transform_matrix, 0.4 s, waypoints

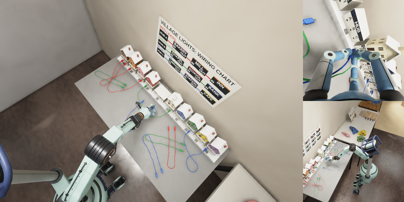R 688 149 125, 84 7 -54, 39 -77 51, 5, tips 0 -12 145, 4 3 141, -11 9 145. Base. Camera 388 -84 1247, 27 23 -93, 74 -67 5
matrix: 0.374 0.391 0.841 0.688 0.635 -0.769 0.075 0.149 0.676 0.506 -0.536 0.125; gripper: 0.005; thumb: 0.000 -0.012 0.145; index: 0.004 0.003 0.141; middle: -0.011 0.009 0.145
base: 0.000 0.000 0.000

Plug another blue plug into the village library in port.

matrix: 0.264 0.347 0.900 0.682 0.715 -0.696 0.059 0.158 0.647 0.628 -0.433 0.224; gripper: 0.000; thumb: 0.000 0.000 0.139; index: -0.003 -0.002 0.137; middle: 0.005 -0.005 0.134
